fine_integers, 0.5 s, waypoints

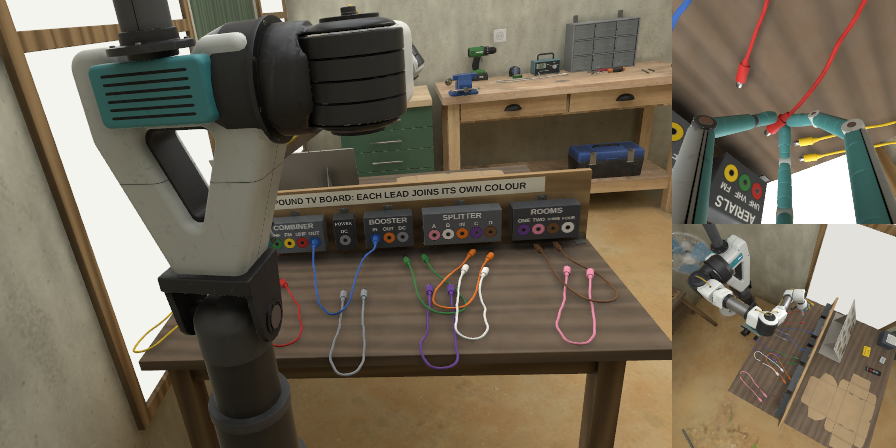R 441 209 72, 14 19 -97, -57 81 8, 9, tips 0 -16 198, 7 6 198, -6 5 198. Base. Camera -497 -338 616, 87 29 -40, 27 -96 -11
44099,20926,7204,-8762,28053,2093,899,0,-1576,19843,727,555,19752,-611,482,19765,0,0,0

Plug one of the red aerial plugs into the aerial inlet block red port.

50143,32404,7005,-5371,28432,779,0,0,313,19197,-162,-714,19201,-67,-936,19313,-5,-15,-2
